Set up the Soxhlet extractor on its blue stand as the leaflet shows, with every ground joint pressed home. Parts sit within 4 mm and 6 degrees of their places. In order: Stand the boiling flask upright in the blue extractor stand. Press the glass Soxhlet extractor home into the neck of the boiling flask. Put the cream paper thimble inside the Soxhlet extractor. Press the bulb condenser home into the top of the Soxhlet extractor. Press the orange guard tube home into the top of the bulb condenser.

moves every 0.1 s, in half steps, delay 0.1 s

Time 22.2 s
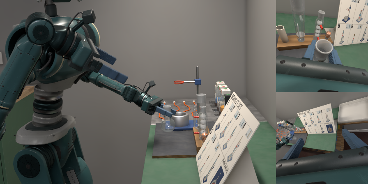C511 R489531483576553537526527407110e403562473 L535603644583535457454499411034e433564712

L529484594501516498500
L528490595501512498500
L527494597500510500500
L527496597500506500500
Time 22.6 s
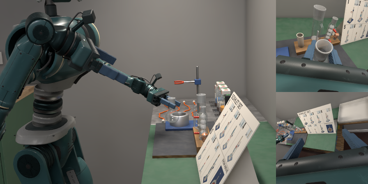C511 R489531483576553537526527407110e403562473 L541599664577535447444499417034e435550720

L529498598502504501500e513480509
L527498597e520486506
L529498594e522492503
L527502587e522498500
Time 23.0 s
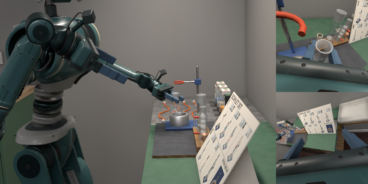C511 R489531483576554537526527407110e403562472 L547598686575535445441499419034e437546722

L520502568e520502499
L512500547e513502499
L506500523e507500500
hold
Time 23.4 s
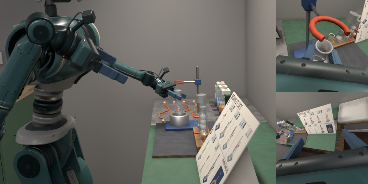C511 R489531483576554537526527407110e403562472 L551598699576535445441500419034e442546722

hold
hold
L501516498
L501534496
L501542496
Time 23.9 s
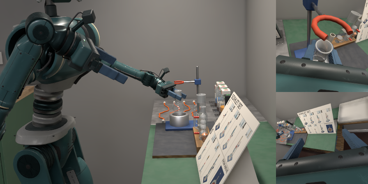C511 R489531483576554537526527407110e403562472 L551600699576535445441500419034e442547721

L499542497
L498534499
L500524500
L500512500
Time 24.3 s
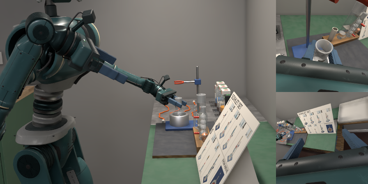C511 R489531483576554537526527407110e403562472 L551609699576535445441500419034e443554718

hold
hold
L500502500500500500527
hold
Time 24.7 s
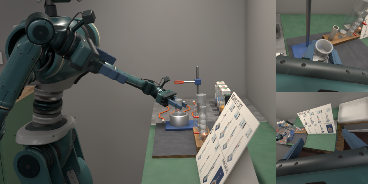C511 R489531483576554537526527407110e403562472 L551610699576535445441500419034e444555718

hold
hold
hold
hold
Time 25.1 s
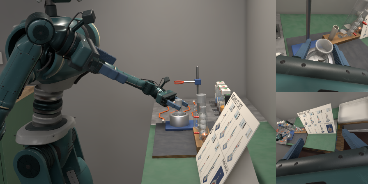C511 R489531483576554537526527407110e403562472 L551610699576535445441500419061e444556718

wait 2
L481496514
L460490529500500500505
L440484537501498503500
L434474535502494508500e439456517
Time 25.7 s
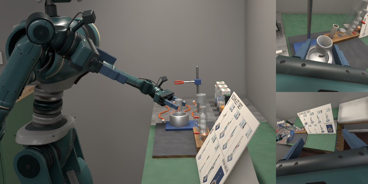C511 R489531483576554537526527407110e403562472 L547609702576535445442500419064e440553719

L454468508505486518500
L482466476507482522500
L499472466505484518500
L502482472503488514500e505456511
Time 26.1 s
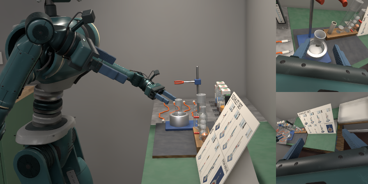C511 R489531483576553537526527407110e403562472 L537603703576545454449497414066e431540724

L502486479503490514500e506470506
L500488478503492514500e501482503
L500486478502492511500e496498499
L502486479502490511500e494500501
